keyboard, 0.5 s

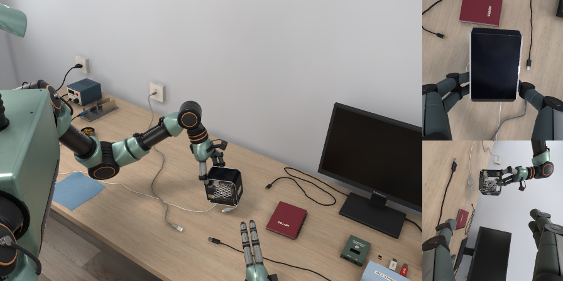R 145 760 687, -2 4 100, -27 -96 3, 126, tips 0 -73 145, 12 72 147, -12 72 147. L 50 766 981, 37 93 -9, -36 5 -93, 59, tips 0 40 141, 12 -37 137, -12 -37 140. Camera 915, 3 54 84, 100 -5 0

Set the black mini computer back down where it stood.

R> a1 r2 s5 L> a46 f2 w97 k1 q11 j3 x15 middle 0 -1 1
